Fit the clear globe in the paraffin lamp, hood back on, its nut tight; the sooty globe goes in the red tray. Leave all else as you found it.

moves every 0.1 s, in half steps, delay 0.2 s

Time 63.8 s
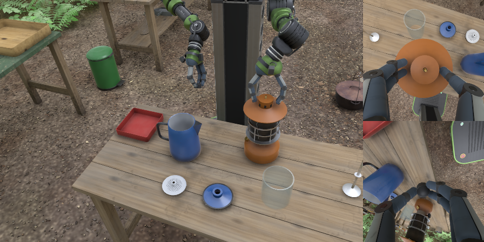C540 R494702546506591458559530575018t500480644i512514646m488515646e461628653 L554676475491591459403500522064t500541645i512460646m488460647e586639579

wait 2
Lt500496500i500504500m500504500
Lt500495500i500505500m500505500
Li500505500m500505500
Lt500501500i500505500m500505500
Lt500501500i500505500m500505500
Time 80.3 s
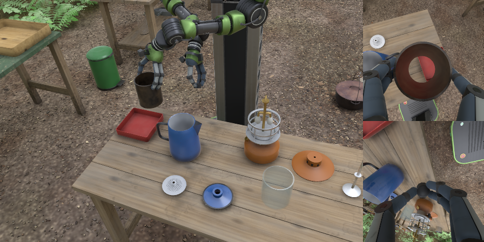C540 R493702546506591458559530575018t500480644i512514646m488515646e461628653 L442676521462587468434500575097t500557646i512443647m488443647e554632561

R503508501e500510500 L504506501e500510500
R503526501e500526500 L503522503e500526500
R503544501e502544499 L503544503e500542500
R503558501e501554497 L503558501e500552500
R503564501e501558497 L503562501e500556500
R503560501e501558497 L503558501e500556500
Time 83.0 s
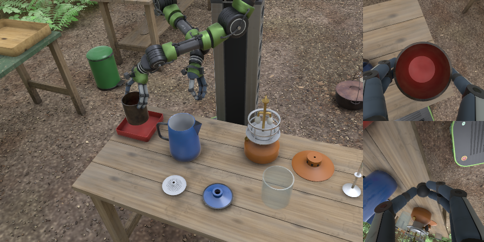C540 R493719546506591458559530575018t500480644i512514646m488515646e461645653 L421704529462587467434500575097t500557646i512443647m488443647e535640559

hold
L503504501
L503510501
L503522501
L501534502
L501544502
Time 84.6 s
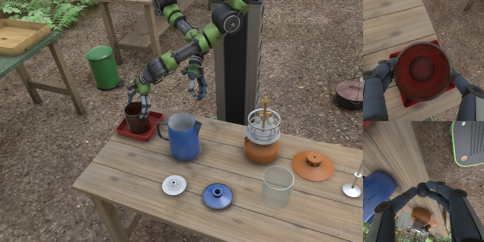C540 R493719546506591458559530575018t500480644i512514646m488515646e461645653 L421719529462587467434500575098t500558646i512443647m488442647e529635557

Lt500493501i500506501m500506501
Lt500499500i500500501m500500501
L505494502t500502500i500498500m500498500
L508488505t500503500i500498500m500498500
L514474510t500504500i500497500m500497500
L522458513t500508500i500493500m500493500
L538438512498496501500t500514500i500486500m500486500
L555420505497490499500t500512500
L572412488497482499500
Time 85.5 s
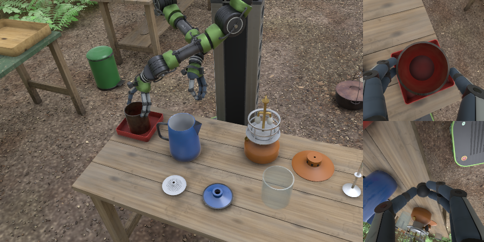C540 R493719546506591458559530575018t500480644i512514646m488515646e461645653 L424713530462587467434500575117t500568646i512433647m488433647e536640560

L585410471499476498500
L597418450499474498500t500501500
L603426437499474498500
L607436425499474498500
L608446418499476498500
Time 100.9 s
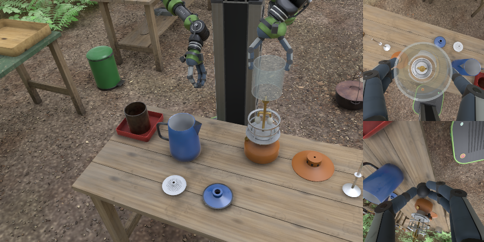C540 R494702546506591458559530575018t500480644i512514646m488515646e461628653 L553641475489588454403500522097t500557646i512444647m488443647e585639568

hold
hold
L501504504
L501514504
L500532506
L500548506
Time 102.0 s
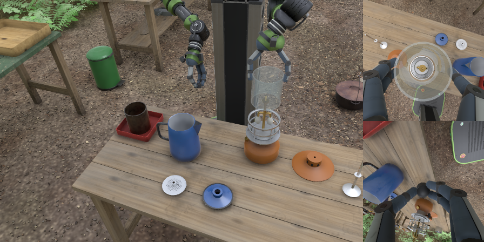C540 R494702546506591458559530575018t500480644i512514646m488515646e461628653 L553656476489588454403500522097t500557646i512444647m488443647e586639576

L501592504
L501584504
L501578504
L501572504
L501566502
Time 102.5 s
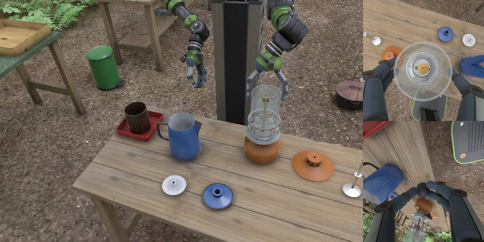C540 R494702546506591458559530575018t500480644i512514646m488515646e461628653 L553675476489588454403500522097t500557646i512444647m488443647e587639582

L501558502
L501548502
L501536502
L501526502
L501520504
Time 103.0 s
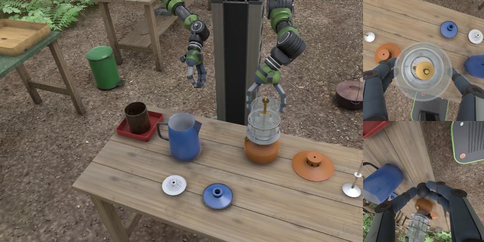C540 R494702546506591458559530575018t500480644i512514646m488515646e461628653 L553687476489588454403500522097t500557646i512444647m488443647e587639583

L501514502
L501510502
L501506502
hold
hold
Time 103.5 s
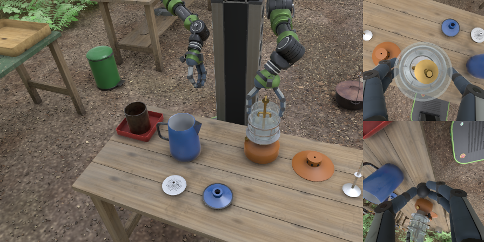C540 R494702546506591458559530575018t500480644i512514646m488515646e461628653 L553691476489588454403500522097t500557646i512444647m488443647e587639583

Lt500490501i500509501m500509501
L501498504t500497500i500503500m500503500
L501496504t500501500i500499500m500499500
L502490506t500502500i500498500m500498500
L505478513t500503500i500497500m500497500
L508464523t500504500i500496500m500496500
L521450535t500512500i500488500m500488500
L540440545t500514500i500486500m500487500
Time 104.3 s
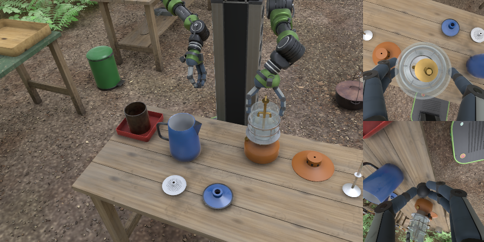C540 R494702546506591458559530575018t500480644i512514646m488515646e461628653 L554689477489588454403500522103t500561645i512441647m488440647e587639585

L565446551t500510500m500490500
L589456551499500503500
L609476543499496504500
L621496532499494504500
L626520511501488504500
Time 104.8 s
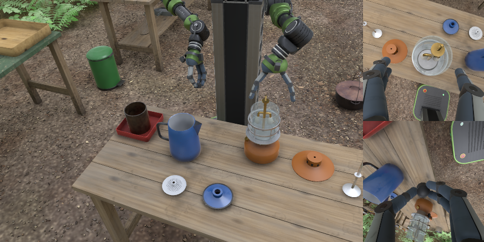C540 R494702546506591458559530575018t500480644i512514646m488515646e461628653 L565679486488588454403499522126t500575645i512426647m488426647e584637594

L621540494503484503500
L611562472503478503500
L596576454505474502500
L576590440504470501500
L557596430506468498500
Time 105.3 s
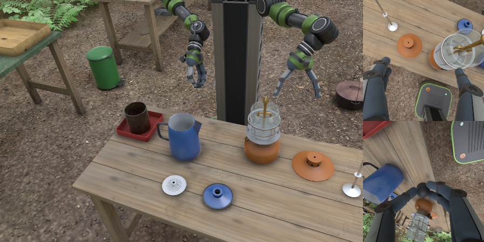C540 R494702546506591458559530575018t500480644i512514646m488515646e461628653 L589685486490588454401495513126t500575645i512426647m488426647e580638588

L536602423505466496500
L517604417505464496500
L499600417504464494500
L488592421504466494500
L485576435504472494500
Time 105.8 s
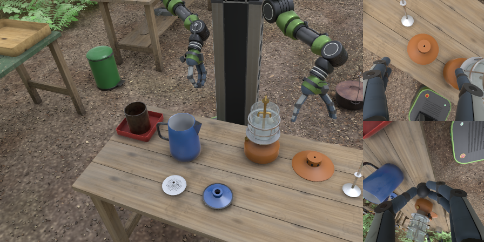C540 R494702546506591458559530575018t500480644i512514646m488515646e461628653 L599708469503590457401496487126t500575646i512426647m488426647e586639574

L485558452502480495500
L489538470
L493520486499494498500
hold
L498502501
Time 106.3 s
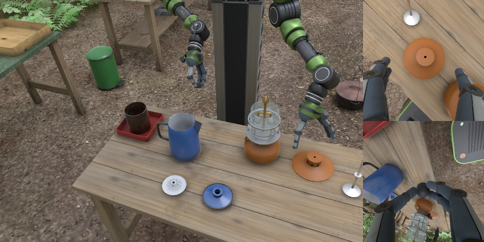C540 R494702545506591458559530575018t500480644i512514646m488515646e461628653 L597719459511591460404500473126t500575645i512426647m488426647e588638565

hold
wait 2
L501502497t500492500i500508500m500508500
L501508496t500488500i500512500m500512500
L504520492t500489500i500511500m500511500
L504530488t500489499i500510499m500510499
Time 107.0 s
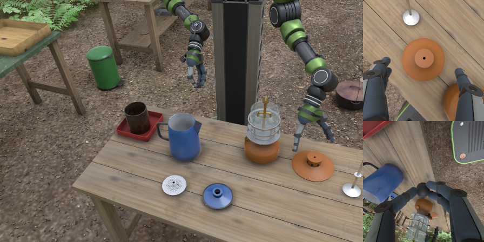C540 R494702546506591458559530575018t500480644i512514646m488515646e461628653 L597720459512591460404500473122t500571646i512431647m488431647e588638564

L506540483t500489500i500510500m500511500
L508546480t500489500i500511500m500511500
L508546480t500488500i500511500m500512500
L506542483t500489500i500511500m500511500
L503534486t500489500i500511500m500511500
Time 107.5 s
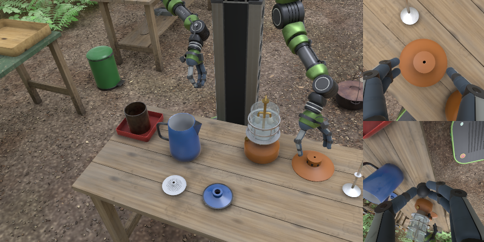C540 R494702546506591458559530575018t500480644i512514646m488515646e461628653 L598729455512591460404500473084t500551646i512450647m488450647e590637556

L503526490t500497500i500502500m500502500
L502516493t500489499i500508499m500508499
L501510497t500498500i500501500m500501500
Lt500490498i500508499m500508499
Lt500502500i500501500m500500501
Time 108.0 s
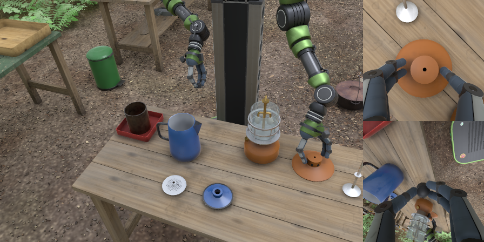C540 R494702545506591458559530575018t500480644i512514646m488515646e461628653 L599734452512591460404500473062t500539645i512460647m488460646e592635549

Lm500500501
Lm500498500
hold
hold
Lt500495500i500505500m500505500
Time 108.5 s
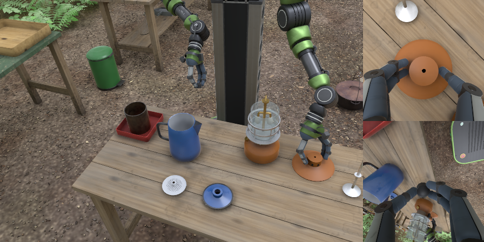C540 R494702545506591458559530575018t500480644i512514646m488515646e461628653 L599735452512591460404500473060t500539645i512462646m488462647e592635549

hold
Lt500495500i500505500m500505500
Lt500495500i500505500m500505500
Lt500500501i500505500m500505500
Lt500501500i500505500m500505500
Li500505500m500499500
Li500505500m500499500
Lt500495499i500502499m500503499
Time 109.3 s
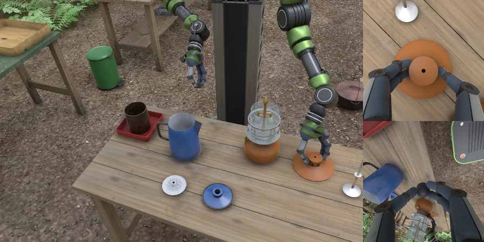C540 R494702545506591458559530575018t500480644i512514646m488515646e461628653 L599735452512591460404500473049t500536646i512470647m488469647e592635549

Lt500486497i500508498m500511498
Lt500479494i500514496m500517496
Lt500478494i500517496m500517496
Lt500478494i500517495m500518495
L501496502
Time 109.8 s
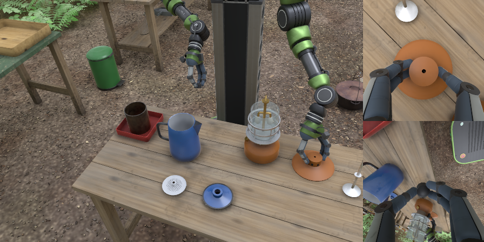C540 R494702545506591458559530575018t500480644i512514646m488515646e461628653 L599735452512591460404500473045t500533645i512472646m488470646e592635549

L501492502
L501484502
L501468502
L499450504
L499424504500502500500
L496402506500504500500
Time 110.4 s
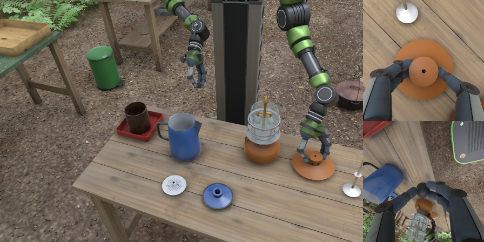C540 R494702545506591458559530575018t500480644i512514646m488515646e461628653 L599732452512591460404500473044t500533645i512472646m488470646e591636552

L494382507500506500500
L491370510500508500500
L488364513500508500500
L484362514500510500500
L478364516500510500500
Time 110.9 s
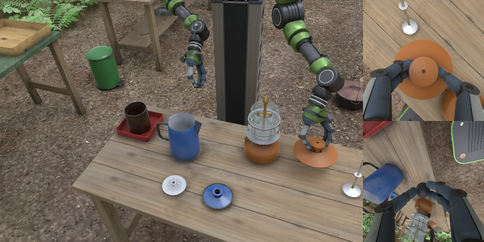C540 R494702546506591458559530575018t500480644i512514646m488515646e461628653 L597708453510591459403500477044t500532645i512472646m488470646e589638562

L473364519500512500500
L467366521500514500500
L460368523500516500500
L451374529500516500500
L443378530500518500500
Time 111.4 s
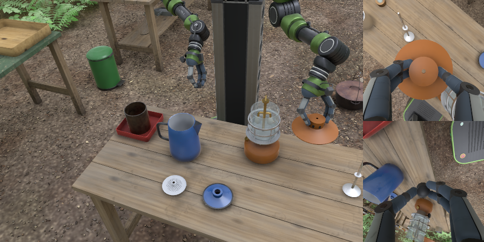C540 R494702546506591458559530575018t500480644i512514646m488515646e461628653 L592683456507591459401500484044t500532645i512472646m488470646e588639567

L432388536500520500500
L421398540500522500500
L410416546501522502500
L399436550501522502500
L396464553501522502500
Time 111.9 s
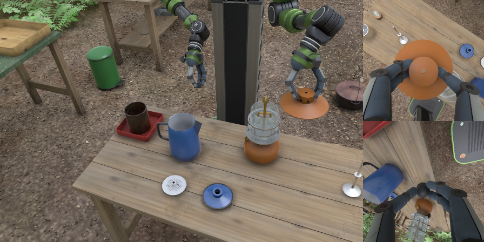C540 R494702545506591458559530575018t500480644i512514646m488515646e461628653 L577658464501591458400500499044t500532645i512472646m488470646e586639567

L396490553500520500500
L411510548500516500500
L429520539500512500500
L455522527
L476516515499504503500
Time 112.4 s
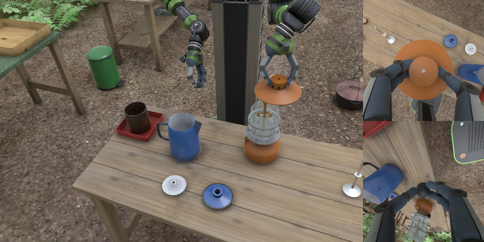C540 R494702546506591458559530575018t500480644i512514646m488515646e461628653 L557655473496591458401501512044t500532645i512472646m488470646e586639573

L490510508
Lt500480495i500518495m500519495
hold
hold
L500504500
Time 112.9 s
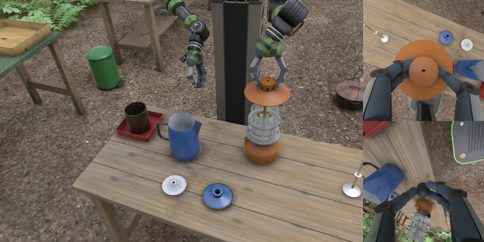C540 R494702546506591458559530575018t500480644i512514646m488515646e461628653 L554658475494591458401500514044t500533645i512472646m488470646e586639576

L500514500
L498530501499500498500
L499544503
L499554503
L499560503499500498500
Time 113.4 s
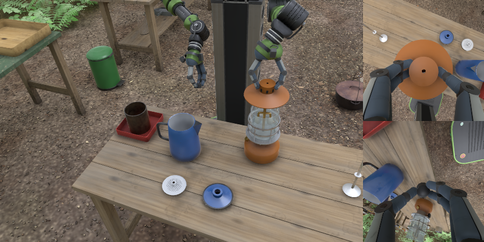C540 R494702546506591458559530575018t500480644i512514646m488515646e461628653 L553663475495591458401501514044t500533645i512472646m488470646e586639577

L499554503
L501546502
L501534502
L501526502
L501520502
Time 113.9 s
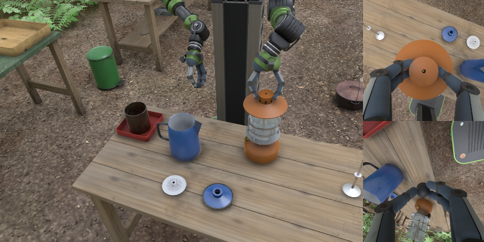C540 R494702546506591458559530575018t500480644i512514646m488515646e461628653 L553673475495590458401501514044t500533645i512472646m488470646e586639579

L501514502
L501510502
hold
hold
L501500502
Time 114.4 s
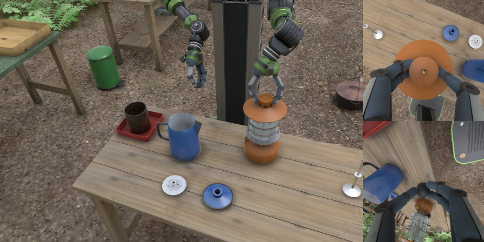C540 R494702546506591458559530575018t500480644i512514646m488515646e461628653 L553676475495590458401501514044t500533645i512472646m488470646e587639580

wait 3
Lt500485497i500513497m500514497
Lt500495499i500505499m500505499
L501496504t500501500i500499500m500499500
L502494506t500502500i500498500m500498500
L502484510t500503500i500497500m500497500
L503472514t500504500i500496500m500496500
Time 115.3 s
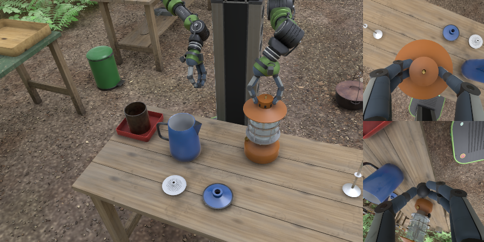C540 R494702546506591458559530575018t500480644i512514646m488515646e461628653 L553676475495590458401501514048t500535645i512470646m488468646e587639580

L506456521498504501500t500512500i500486500m500487500
R504496499 L514446527492508503500t500519500i500478500m500480500
R511488490502498499500 L524448532486514507500t500525501i500473500m500475500
R521478475504494501500 L535456532477520513500t500526501i500474500m500475500
R537464457506488500500 L545472530470526517500t500518501i500478500m500478500
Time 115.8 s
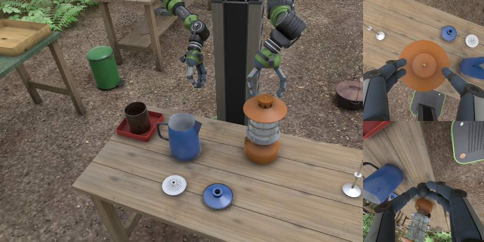C540 R494701545507591459559530575018t500480644i512514646m488515646e461628653 L555667480491588454402500519096t500558646i512445647m488445647e587639584

R552450438509484501500 L553488529465530521500t500512499i500485499m500485499
R564438423511480502500 L559506532461532523500
R571432414514478503500 L561520533460532523500m500498500
R573428409514476503500 L558536536458530524500i500499500
R575426409514476503500 L555548540455528523500t500501500
